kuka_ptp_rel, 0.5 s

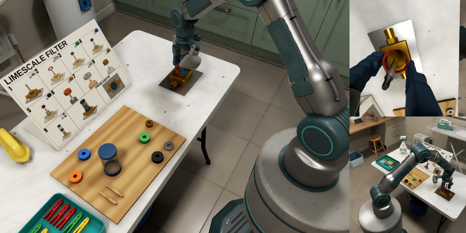R joints 5 44 91 1 47 -80, 628 -50 70, -3 1 -100, -96 27 3, 57. Torso joints 106. Base. Camera -48 597 876, 49 -43 -76, -66 -75 0

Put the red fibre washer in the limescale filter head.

PTP_REL {A1 0.01, A2 0.60, A3 0.12, A4 0.01, A5 -0.72, A6 -0.02}
GRIP(50.0)
